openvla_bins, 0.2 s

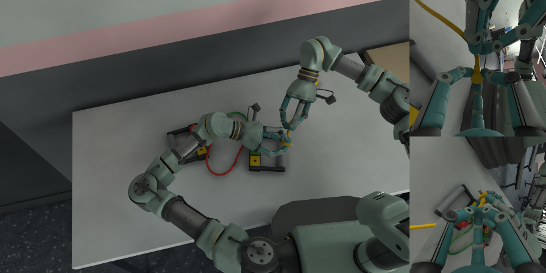R 276 -35 1012, -24 92 30, -88 -8 -47, 0, tips 0 -9 148, 3 3 146, -9 7 148. L 255 20 1007, 96 23 17, 28 -60 -75, 14, tips 0 14 145, 14 -9 145, -13 -8 145. Base. Camera 1044, -7 -50 -86

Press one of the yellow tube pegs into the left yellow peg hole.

128 128 128 128 128 128 0 128 123 129 134 131 129 124 130 129 128 128 128 128 128 128 55 128 128 128 128 128 128 128 128 128 128 128 128
